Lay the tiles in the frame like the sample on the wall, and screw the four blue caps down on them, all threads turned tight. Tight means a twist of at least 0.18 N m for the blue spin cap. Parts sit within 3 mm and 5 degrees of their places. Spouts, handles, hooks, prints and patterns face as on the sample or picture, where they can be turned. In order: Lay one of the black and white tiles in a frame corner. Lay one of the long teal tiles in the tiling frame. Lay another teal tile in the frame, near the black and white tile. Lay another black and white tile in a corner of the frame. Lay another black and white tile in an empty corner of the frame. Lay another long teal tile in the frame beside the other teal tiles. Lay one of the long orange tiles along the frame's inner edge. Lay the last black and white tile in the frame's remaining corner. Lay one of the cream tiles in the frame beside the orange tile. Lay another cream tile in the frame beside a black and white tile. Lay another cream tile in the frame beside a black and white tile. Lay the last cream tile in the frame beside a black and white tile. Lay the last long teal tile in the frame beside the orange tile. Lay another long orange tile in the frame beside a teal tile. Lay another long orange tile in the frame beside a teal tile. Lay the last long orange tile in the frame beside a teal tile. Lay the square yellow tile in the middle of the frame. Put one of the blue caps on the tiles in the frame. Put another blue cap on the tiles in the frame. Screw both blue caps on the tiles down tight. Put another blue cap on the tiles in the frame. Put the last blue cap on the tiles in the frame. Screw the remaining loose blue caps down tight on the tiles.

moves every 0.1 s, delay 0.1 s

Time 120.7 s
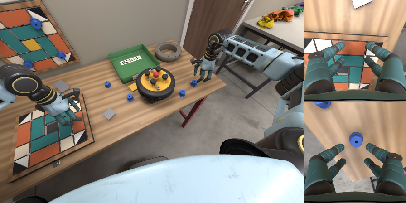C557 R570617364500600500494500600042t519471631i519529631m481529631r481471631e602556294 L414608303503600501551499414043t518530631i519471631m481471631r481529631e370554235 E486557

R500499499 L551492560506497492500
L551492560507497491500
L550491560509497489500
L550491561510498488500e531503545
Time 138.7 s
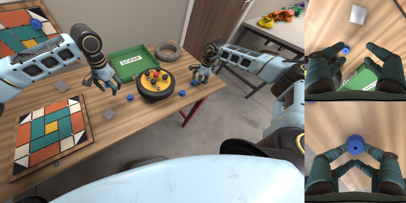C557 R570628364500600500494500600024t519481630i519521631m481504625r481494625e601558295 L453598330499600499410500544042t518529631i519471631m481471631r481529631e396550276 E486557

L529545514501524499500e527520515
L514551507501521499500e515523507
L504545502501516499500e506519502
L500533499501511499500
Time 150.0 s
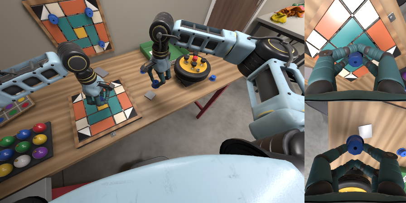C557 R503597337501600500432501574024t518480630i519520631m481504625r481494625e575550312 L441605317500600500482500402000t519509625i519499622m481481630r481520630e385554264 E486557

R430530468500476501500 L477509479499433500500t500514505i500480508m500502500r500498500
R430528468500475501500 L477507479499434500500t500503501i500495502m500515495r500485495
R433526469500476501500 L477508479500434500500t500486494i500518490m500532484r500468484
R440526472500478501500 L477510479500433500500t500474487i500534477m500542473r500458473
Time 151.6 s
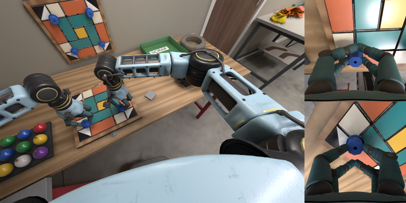C557 R461616319500600500404500529024t518480630i519520631m481504625r481494625e538558314 L419617300500600500591500541000t519509625i519499621m481481630r481520630e372556239 E486557

Lt500498499i500503498m500528486r500472486
Lt500504502i500495503m500519492r500480492
Lt500510504i500487506m500510497r500490497
R502500500i499455467 L503499499t500514505i500480508m500502500r500498500
R503500500 Lt500504502i500494503m500513496r500487496
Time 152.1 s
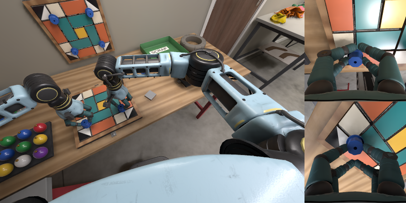C557 R461616319500600500404500529024t518480630i519520631m481504625r481494625e538558314 L419617300500600500591500541006t519515628i519492625m481480630r481521630e372556239 E486557

Lt500487494i500516491m500530485r500470485
Lt500474486i500534477m500542473r500458473
Lt500478488i500530480
Lt500489494i500517488m500540474r500460475
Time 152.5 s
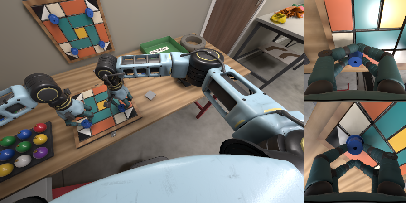C557 R461617320500600500404500529024t518480630i519520630m481504625r481494625e538558314 L420617299500600500591500541000t519508625i519499621m481481630r481520630e372557240 E486557

Lt500495498i500508496m500533482r500467483
Lt500501501i500500501m500525488r500475489
Lt500507503i500492504m500516494r500484494
Lt500513505i500483507m500506499r500494499
Rt501528487i499456468 Lt500513505i500481507m500502500r500498500
Lt500499500i500499500m500517494r500483494
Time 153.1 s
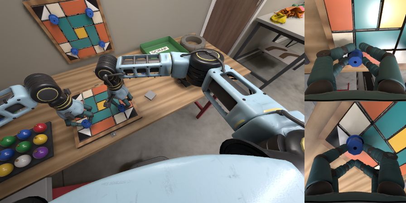C557 R462617320500600500404500529024t518480630i519520630m481504625r481494625e538558314 L420617299500600500591500541012t519517629i519490626m481480631r481521631e372557240 E486557

Lt500482492i500523487m500534482r500467483
R501501500500497500500 L501501500500499500500t500473485i500536476m500542472r500458473
R501503500500494500500 L500503500500496500500t500480489i500528481m500541473
R501505500500492500500 L500506499500494500500t500489494i500516490m500539475r500461475
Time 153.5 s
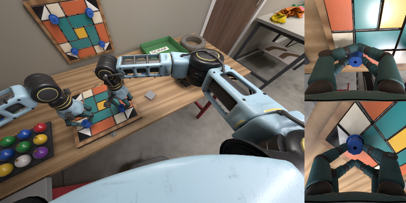C557 R461617320500600500404500528024t520480630i519520630m481504625r481494625e538558314 L420617300500600500591500542000t519508625i519499621m481481630r481520630e372557240 E486557

R500507500500491500500 L500508499500493501500t500495498i500507497m500532483r500468483
R500508499500492500500 L500508499t500502501i500499501m500524489r500476489
R501507499 L501507499500497500500t500508503i500491504m500515494r500485494
R501506499 L501505499t500513505i500482507m500505499r500495499
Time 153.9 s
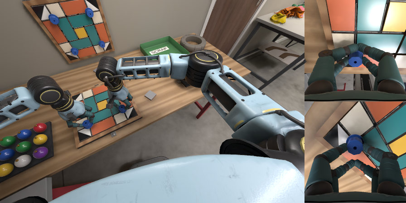C557 R461619320500600500402500519024t520480630i519520630m481504625r481494625e537559314 L419619300500600500588500547000t519510626i519498622m481481630r481520630e372557240 E486557

L501504499500499500500i500484506m500506498
Rt499527488i500457471m500476483r500525483 Lt500494498i500506497m500524490r500477490
R502501500i500458471 Lt500478489i500528483m500538478r500462478
Rt499528487i500456469m500475481r500527481 Lt500475487i500533478m500542474r500459474
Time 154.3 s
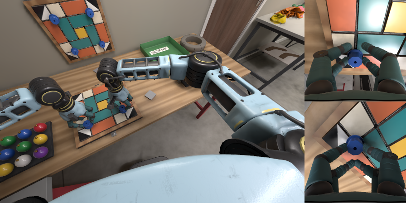C556 R461620320500600500402500518023t519480630i519519630m481504625r481494626e537560314 L419621300500600500588500548011t519516629i519489626m481480630r481520630e372558240 E486557

Lt500484491i500523485m500541474
Lt500492496i500512493m500536479r500465480
Lt500498499i500503499m500528486r500472487
Lt500504502i500495503m500520492r500481493
Lt500507503i500492504m500516495r500485495
Lt500509504i500487505m500510497r500490497
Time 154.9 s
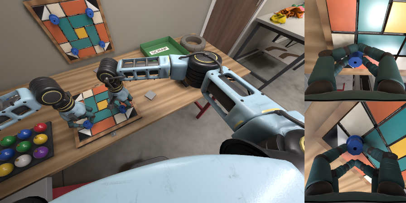C556 R461620320500600500402500518023t519480630i519519630m481504625r481494626e537560314 L419621300500600500588500548000t519510626i519498622m481480630r481520630e372558240 E486557

Lt500513504i500482507m500501500r500499500
Lt500513504i500480506m500495501r500505501
Lt500509502m500495501r500506501
Li500491502m500495501
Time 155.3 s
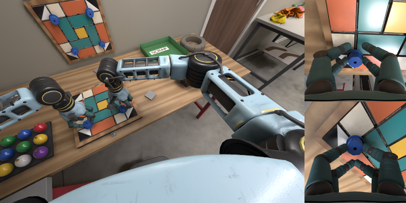C556 R461620320500600500402500518023t519480630i519519630m481504625r481494626e537560314 L419621300500600500588500548025t519523631i519481629m481478631r481522631e372558240 E486557

Lt500501500i500497501m500497500
Lm500499500r500501500
L502499499t500499500
L503499497
L505499494i500501500
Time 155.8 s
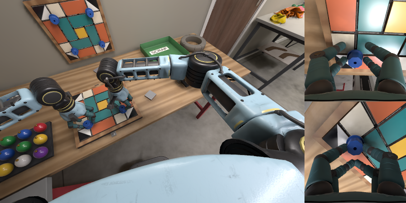C556 R461620320500600500402500518023t519480630i519519630m481504625r481494626e537560314 L419621300500600500588500548038t519527631i519473631m481474631r481526631e372558240 E486557

L507498489t500499500
L510498484
L512498481
L512498482t500494500i500507500m500506500r500493500
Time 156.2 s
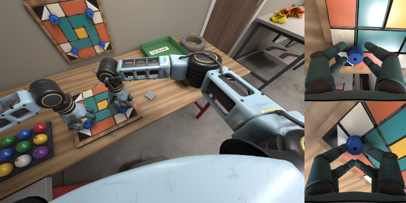C556 R461620320500600500402500518023t519480630i519519630m481504625r481494626e538560314 L421621297500600500588500548036t519526631i519474631m481474631r481526631e372558239 E486557

L509498486i500511500r500490500
L507498490t500494500i500505500r500495500
Li500501500m500506500r500495500
Lt500498499i500504498m500502499r500498499
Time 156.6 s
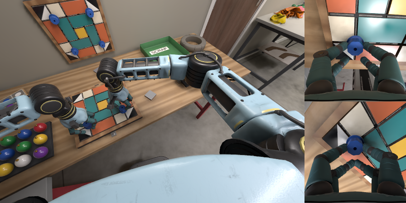C556 R461620320500600500402500518023t519480630i519519630m481504625r481494626e538560314 L424620292500600500588500548027t519521632i519479632m481479631r481519631e372558237 E486557

Lt500495498i500510497m500506498r500493498
Li500511497m500505498
hold
Lt500495499i500509498
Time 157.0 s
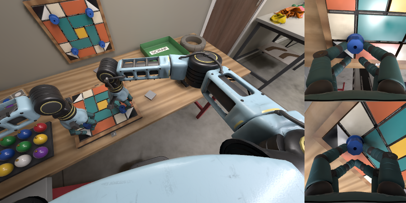C556 R461620320500600499402500518023t519480630i519519630m481504625r481494626e538560314 L424620292500600500588500548025t519521631i519479631m481484630r481514630e372558237 E486557

R503501500501506500500t500526489i500459473m500478484r500523484 L501499499500506500500
R506500499501527500500t500520493i500466481m500485491r500516491 L497500498500527500500
R510500497500551500500t500514496i500473487m500492496r500509496 L493500497500551500500
R512500494500569500500t499511498i500477491m500496499r500504499 L490500498500569500500e498496492
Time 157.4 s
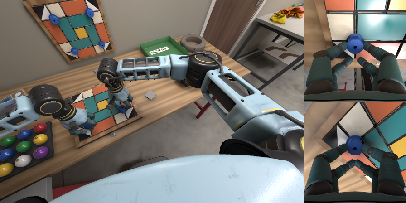C556 R462620320500600500403500525023t519480630i519519630m481504625r481494626e538560314 L424620291500600500591500542025t519520631i519479632m481486629r481512629e371558236 E486557

R512500491500578500500t499509498i500481493m500499500r500502500 L489500500500577500500e498495493
R510500489500581500500t500508499i500484495m500501501r500499501 L489500502500581500500e499495496
R508501488500582500500i500486496m500503501r500498501 L490500505500582500500e499496498
R505501486500583500500t500507498i500488496m500504501r500497501 L491500507501582500500
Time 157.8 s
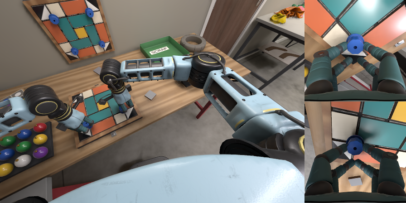C556 R464620318500600500448500585025t518479631i519520630m481506627r481492627e541561314 L420620291500600500594500466025t519521631i519479632m481486629r481512629e371556234 E486557

R502501486500583500500t500506498r500497501 L493500509501582500500
R499500486500583500500i500489497m500503501r500497501e496512497 L496500511501582500500
R496500487500583500500t500505499i500490497m500503501r500497501e493513496 L498500512500583500500
R494500488500583500500 L501500513500583500500
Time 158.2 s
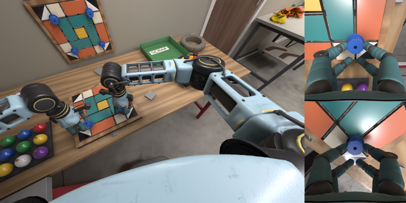C556 R465620314500600500534500594025t519479631i519521631m481509628r481489628e542564314 L417620294500600500533500406025t519521631i519479632m481486629r481512629e371556234 E486557

R492500490500583500500 L504500512500583500500e502499513
R490500493500582500500i500491498 L507500511501582500500e503498514
R489500495500582500500 L509500510501582500500e503498514
R488500499500582500500 L511499508501582500500e504498515
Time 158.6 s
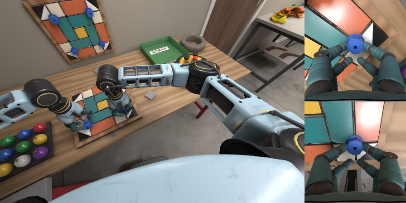C557 R462620311500600500595500533026t519479631i519520631m481511629r481487629e539567313 L418620298501600500447500415025t519521631i519480632m481486629r481512629e372556238 E486557

R488500501500582500500m500501500r500499500 L513500505501582500500
R489500504500582500500 L514500502501582500500
R491500507500582500500 L514500500501582500500
R493501509500583500500r500499500 L514500497501582500500
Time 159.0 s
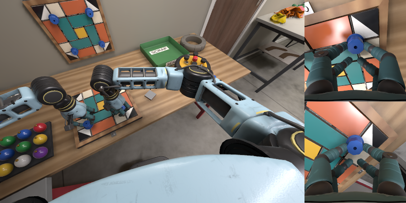C557 R458620311500600500585500447026t519479631i519521631m481512629r481487629e534570311 L421620300501600500401501487025t519521631i519480632m481486629r481512629e373555242 E486557

R495501511500583500500 L513500494500582500500
R498500512500582500500e494512493 L511500492500582500500e501497503
R501500512500582501500 L510500490500582500500
R504500512501582501500 L507500488501583500500
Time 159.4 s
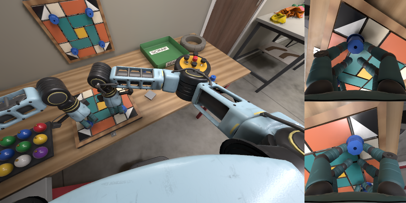C556 R456620315500600500501500400026t519479631i519521631m481512629r481486629e531574308 L425621298500600500436500577025t519521631i519480632m481486629r481512629e373555243 E486557

R506501512501582500500 L505500487501582500500
R509501510500582500500 L502500487500582500500
R510501508500578500500t500504499i500494498 L499500488500578500500t500496499i500506498
R510501506500563500500t500501500i500498500 L499500490500563500500t500499500i500502500
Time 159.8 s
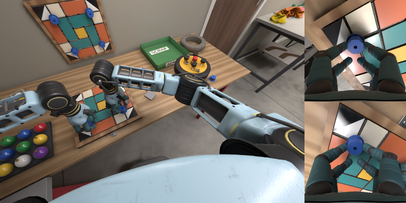C556 R457620318500600500431500428026t519479631i519521631m481512629r481486629e532577307 L426621295500600500508500600025t519521631i519480632m481486629r481512629e373555242 E486557

R508500503500545500500t500499500i500501500m500501500r500499500 L499500493500545500500t500501500i500499500m500499500r500501500e497496493
R505500502500526500500t500496500i500503500m500504500r500496500 L500500496500526500500t500504500i500497500m500496500r500504500
Rt500494500i500505500m500506501r500494501 Lt500506500i500495500m500493501r500507501
R502500500 L500499499i500495499m500491501r500510501
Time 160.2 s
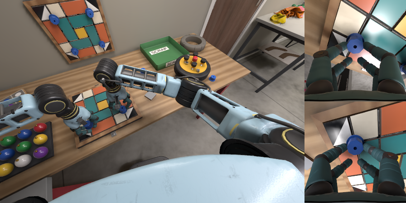C556 R459621320500600500403500477030t519477632i519523632m481513629r481485629e533580307 L425621293500600500561500579029t519522632i519477632m481485629r481513629e372555240 E486557

Rt500498500i500502500m500505501r500496501 Lt500502499i500497499m500492501r500509501
Rm500506501r500495501 Li500499499m500494501r500507501
Rt500501500m500507501r500495501 Lt500499500i500501500r500505501
R501499499500494500500m500506501 L502499500500494500500i500501500
